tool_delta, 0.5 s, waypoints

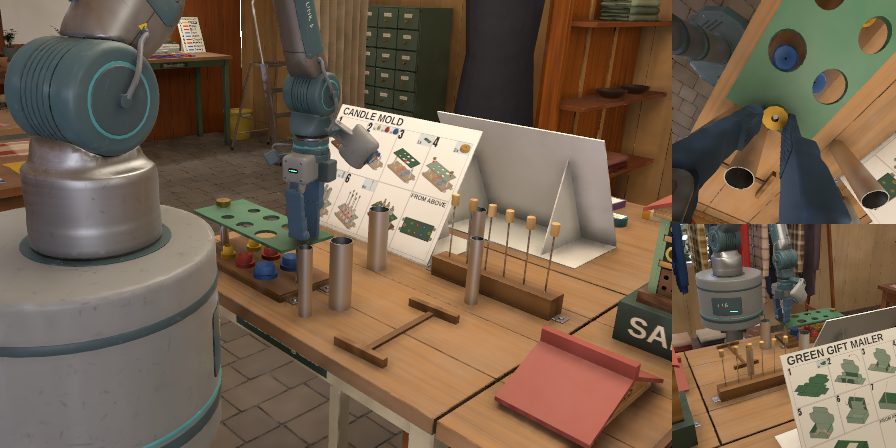R -38 404 1117, -1 100 0, 45 0 89, 27. Base. Camera 522, 1 33 94, 100 -3 0

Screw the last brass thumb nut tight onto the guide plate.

R494485501500499629473 B500500500
